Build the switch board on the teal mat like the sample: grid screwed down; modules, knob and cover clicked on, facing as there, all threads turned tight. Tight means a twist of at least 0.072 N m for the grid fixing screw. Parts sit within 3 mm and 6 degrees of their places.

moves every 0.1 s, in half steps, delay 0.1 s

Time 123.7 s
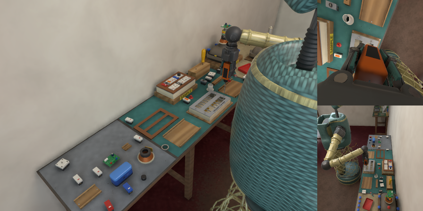C537 R589673559498600500573502432041e704635527

hold
R501506498
R504516500503502499500e504514491
R504516500e504514491
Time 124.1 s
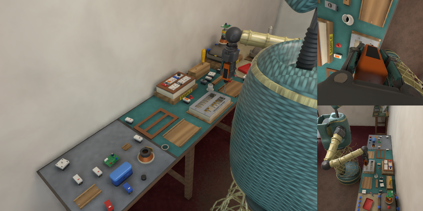C537 R589674559498600500573502432041e704635527

R501510498e504504495
R501510498
R501510498
R500512500
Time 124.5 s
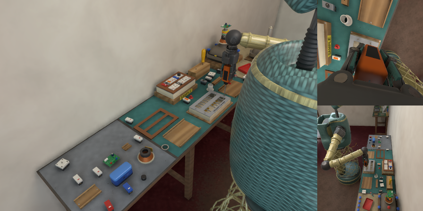C537 R590677559498600501573502431041e705637525

R500516500
R500518500
hold
R500520500
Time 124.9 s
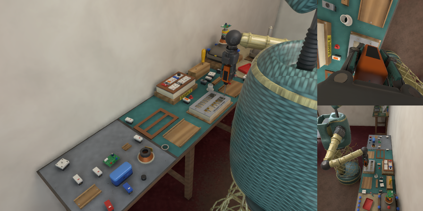C537 R590677559498600501573502431041e705637525

hold
hold
hold
R502520501
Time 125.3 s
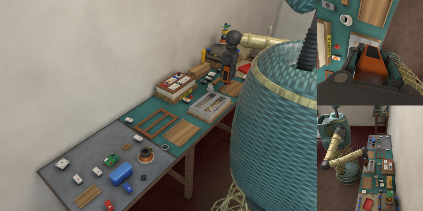C537 R589678559498600502573502431041e705637526

hold
R500520500
R500522500
hold
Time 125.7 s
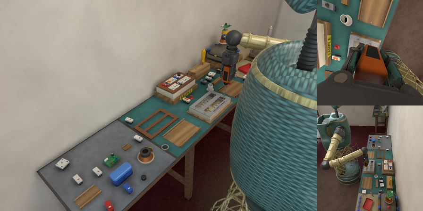C537 R589678559498600502573502431041e705637525

hold
hold
hold
hold
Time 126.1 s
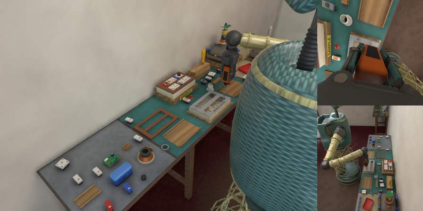C537 R589678559498600502573502431041e705637525

hold
hold
hold
hold
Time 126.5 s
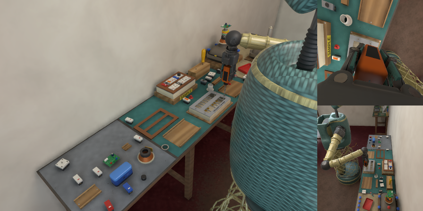C537 R589678559498600502573502431041e705637525

hold
hold
hold
hold
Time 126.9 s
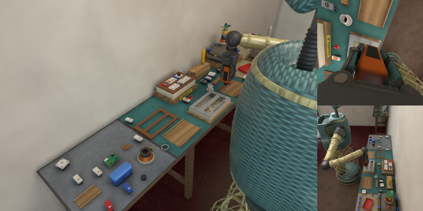C537 R589678559498600502573502431041e705637525

hold
hold
hold
hold
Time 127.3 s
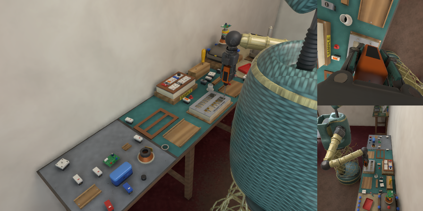C537 R589679559498600502573502432041e705637525

hold
hold
R502514501
hold
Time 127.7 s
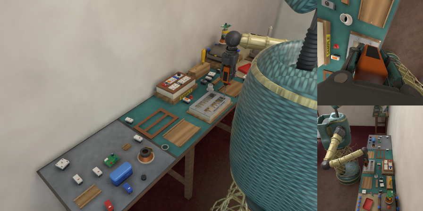C537 R589679559498600501574502433041e705636526

hold
R500506500
R500498500500502500500
R500496500500498500500
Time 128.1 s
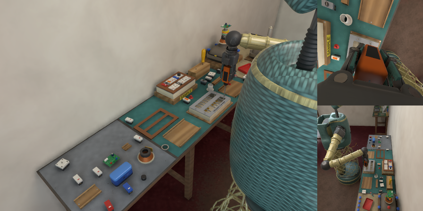C537 R590679559498600501574502432041e705637525

R500496500500494500500
R501496498500492500500
R499494497503492499500
R499488497
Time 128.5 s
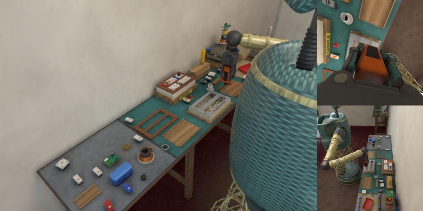C537 R590678559497600501577502436041e705637525

R497482501
R493474505
R483468512498502499500
R461474530498506499500
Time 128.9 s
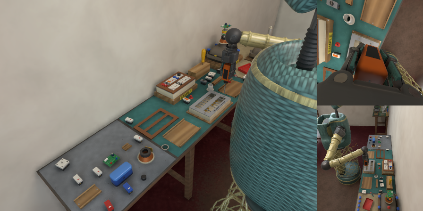C537 R589674560498600501577502436041e704636526

R442486545500510500500
R449496542502508501500
R465500527502506501500
R482502514
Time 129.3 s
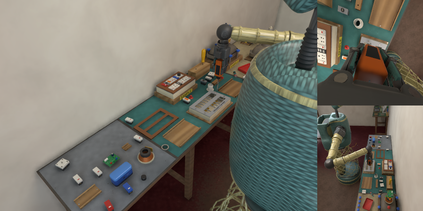C537 R579672569499600501573502432041e696627537

R494502504
R498502499
hold
hold
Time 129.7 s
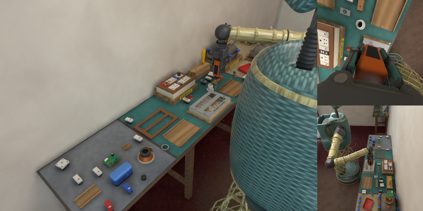C537 R577673570498600501573502431041e694625539

R501506498
R502516501497498501500
R500516500
R500510500
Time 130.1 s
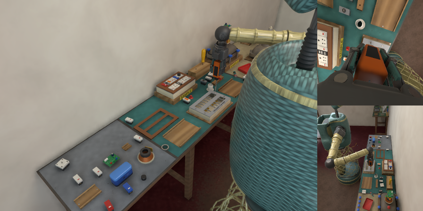C537 R577676570498600500573502432041e694625538

R501508498e501506498
R499508497e501508498
R499510497
R499516497
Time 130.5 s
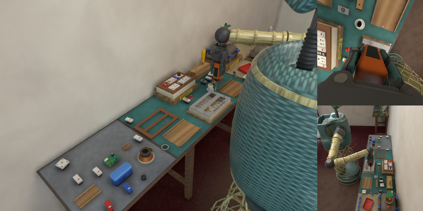C537 R577677570498600501573502432041e694626538

hold
R500518500
hold
hold
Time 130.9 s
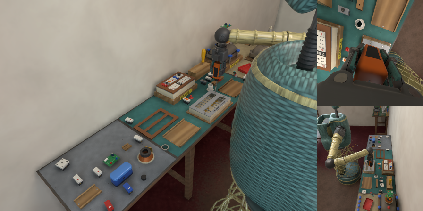C537 R577677570498600501573502432041e694625538

hold
R500518500
hold
R501520498
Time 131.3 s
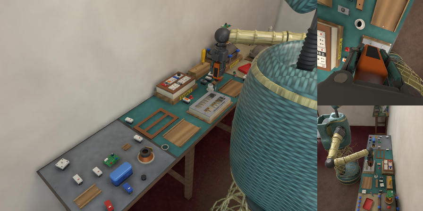C537 R577678570498600501573502432041e694625538

hold
hold
R500520500
hold
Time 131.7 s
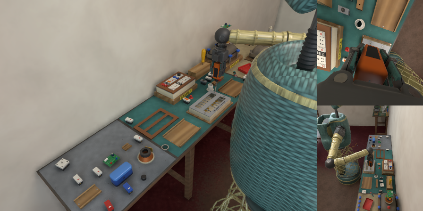C537 R577678570498600501573502432041e694626538

hold
hold
hold
hold
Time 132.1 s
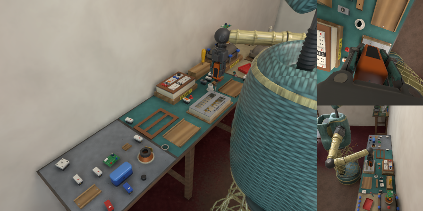C537 R577678570498600501573502432041e694625538

hold
hold
hold
hold
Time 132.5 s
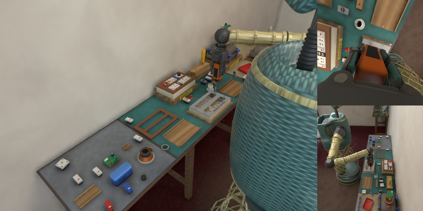C537 R577678570498600501573502432041e694625538

hold
hold
hold
hold
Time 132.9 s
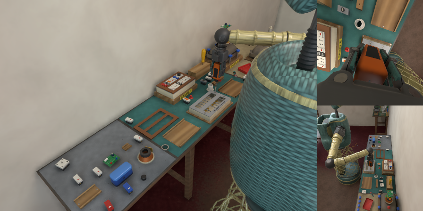C537 R577678570498600501573502432041e694625538

hold
hold
hold
hold
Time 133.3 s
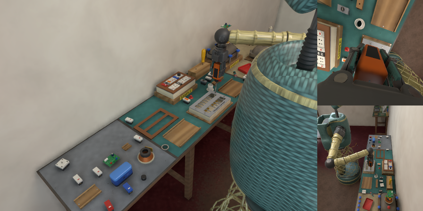C537 R577679570498600501574502433041e694625538

hold
hold
hold
hold
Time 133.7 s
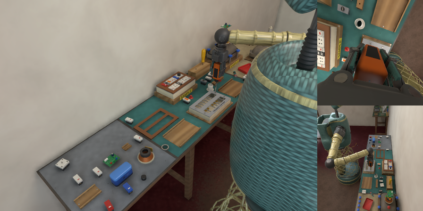C537 R577679570498600501574502433041e694625538

R500504500
R500496500
R500494500499500502500
R498494499500494500500
R499494497500492500500
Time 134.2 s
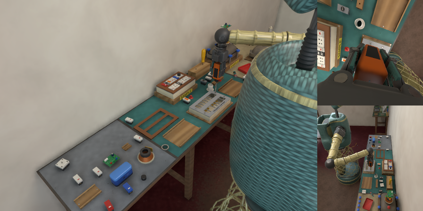C537 R578679570498600500574501433041e694626538

R497494496502494501500
R498486495502496501500
R497476496
R499462497
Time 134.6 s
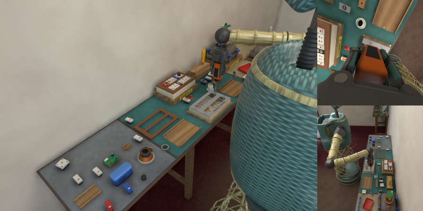C537 R578677570497600500578502437041e694626538

R498452504
R495458538
R492472576501502498500
R491486600
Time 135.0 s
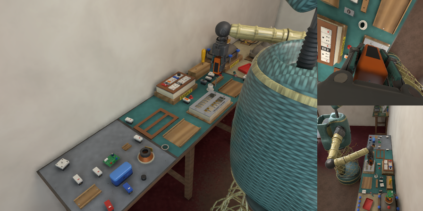C537 R577669574497600500578502437041e693624540

R491496609500502500500
R494500613500504500500
R492500612502504501500
R486498611
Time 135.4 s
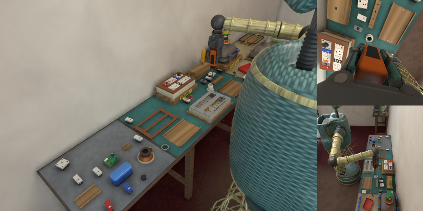C537 R576668600498600499576501435041e683614548

R477496607503502499500
R465496601503504499500
R452494595504504500500
R436492582
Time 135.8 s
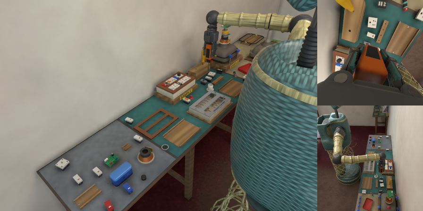C537 R572668622498600498575501434041e672604554

R427490569504502500500
R430492548
R445492527504502500500
R466492506
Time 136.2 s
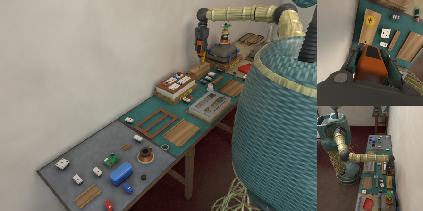C537 R560669641498600499574501432041e651591562

R485492490
R492496485
R494498486
R495502491498500499500
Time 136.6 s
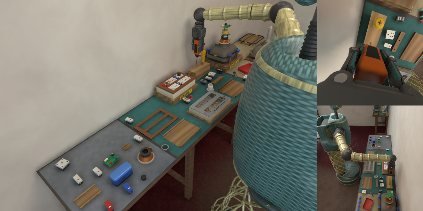C537 R556669643497600501573503432041e647589562

R496504494
R498504495
R500504496
R500504496
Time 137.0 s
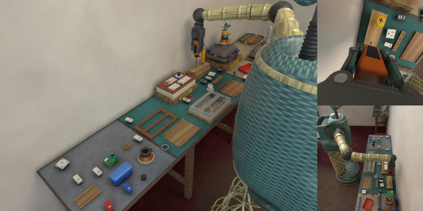C537 R555670642498600501573502432041e647589563

hold
hold
hold
hold
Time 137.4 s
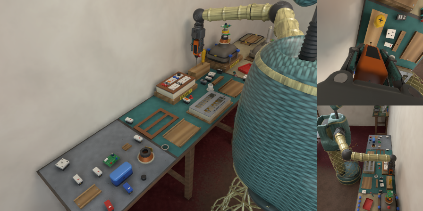C537 R555670642498600501573502432041e647589563

hold
R501502494
hold
R502502496
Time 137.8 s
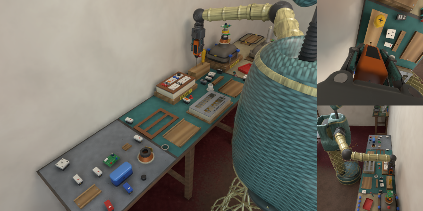C537 R556671642498600501573502432041e647590563

hold
hold
R497512496
R495524496
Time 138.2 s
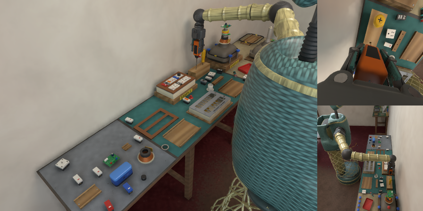C537 R556671642498600501573502432041e647590563

R496528494
R498524495
R498528495500500500500
R498534495
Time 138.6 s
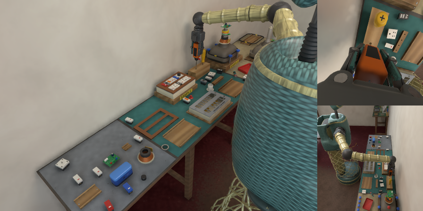C537 R555677642498600501573502432041e645591563

R500540496
R500542496
R500534496
R498522495
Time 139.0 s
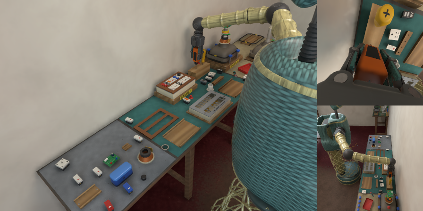C537 R555685642498600501573502432041e644592564

R498508495
hold
hold
hold
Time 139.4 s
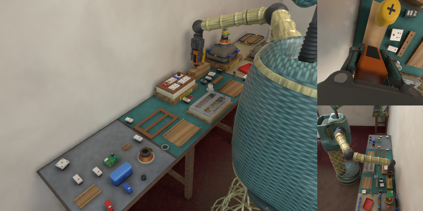C537 R555688642498600501573502432041e643592564

hold
R499496493
R499494493
hold
hold
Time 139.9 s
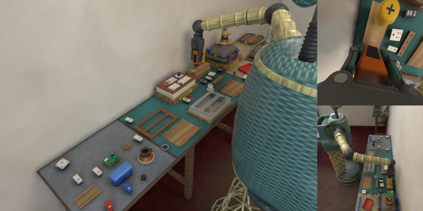C537 R555688642498600501573502432041e643592564

R497498492
R497500492498500499520
hold
hold
hold
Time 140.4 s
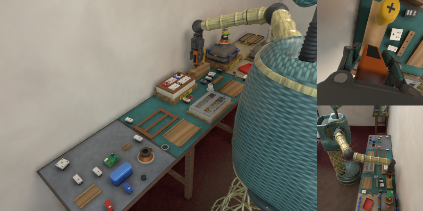C537 R555688641499600501573502432061e643592564

R502498496
R501482498
R501464498e503510499
R501448498
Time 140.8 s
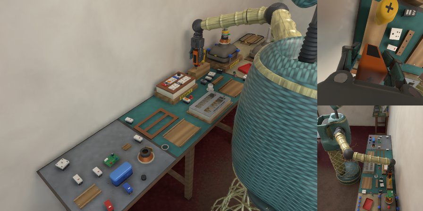C537 R555686641499600501573501432062e643592564

R502444496500500500500
R499440497
R499442497
R499450497
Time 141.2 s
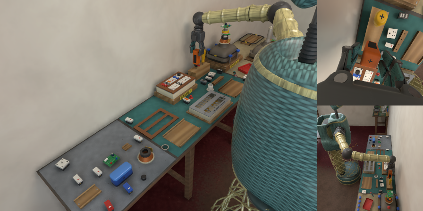C537 R555672641498600501573502432062e646589563

R501462498
R501480498
hold
hold
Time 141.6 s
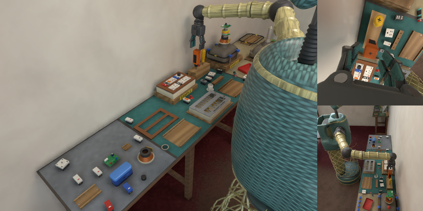C537 R555664641498600501573502432061e647588562

hold
hold
hold
R502502501
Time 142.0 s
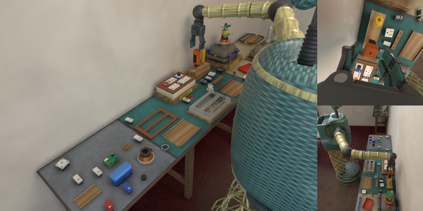C537 R555664641498600501573502432062e647588562

R501504503
R501504503
hold
hold
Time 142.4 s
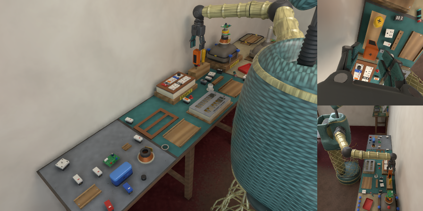C537 R555665642498600501573502432062e646588563

hold
B500500497
B500500486
B500500471
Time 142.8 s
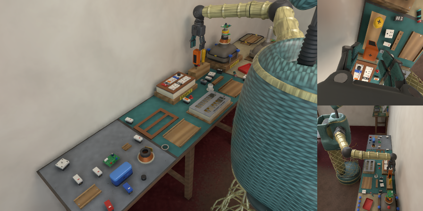C537 R556665642498600501573502431062e647588562

R506498496 B500500456
R508500497 B500500444
R509502500 B500500436
B500500432
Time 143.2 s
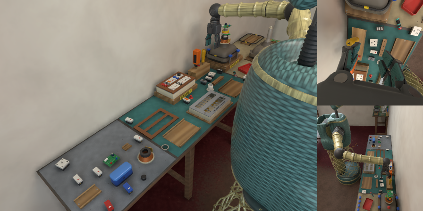C537 R595664645499600501562502421062e678589551

B500500432
B500500437
B500500445
B500500456
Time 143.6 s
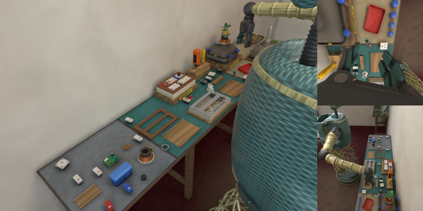C537 R643665642498600501547502412062e702589537

R491498496 B500500471
R487494496 B500500486
R480492495
hold
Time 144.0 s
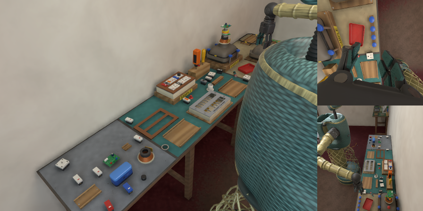C537 R669666637498600501538502408062e717589526

hold
hold
hold
hold
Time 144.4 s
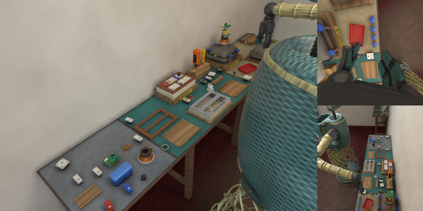C537 R667665637498600502538502408062e717587526

R490500493
hold
hold
R489520486500492500491
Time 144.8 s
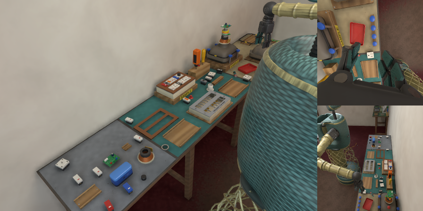C537 R666665637499600502539502408061e717587526

R477544478501484498500
R466568470498476499500
R457584466498470499500
R456592463498470499500
